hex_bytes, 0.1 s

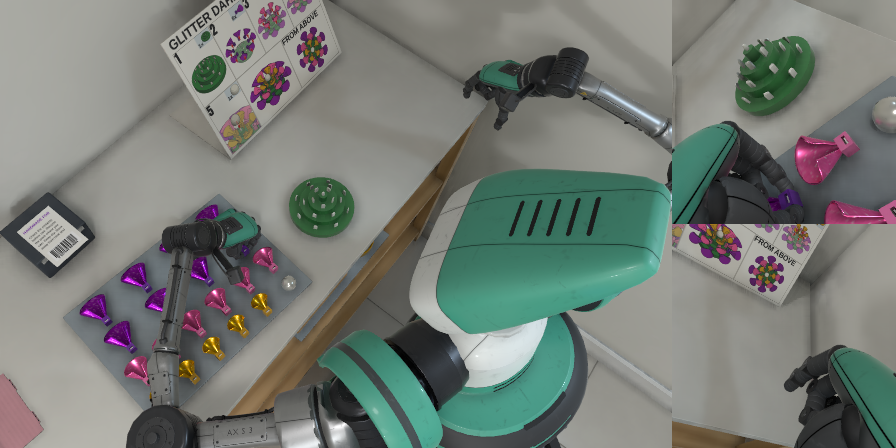R 362 905 714, 1 100 0, -59 1 81, 52, tips 15 1 125, 15 92 126, 6 43 74, -10 40 66, -22 39 59. L -104 1114 482, 0 100 0, -69 0 -72, 1, tips 15 -36 124, 16 -60 124, 6 -44 72, -10 -40 64, -21 -39 58. Camera 1938, 7 89 44, 100 -8 0

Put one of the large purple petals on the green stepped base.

800800800800800800765800800800800800800800800800800800800800800800800800800800800800FFF8047EB8048008008008017FF7F28018017EF800800800
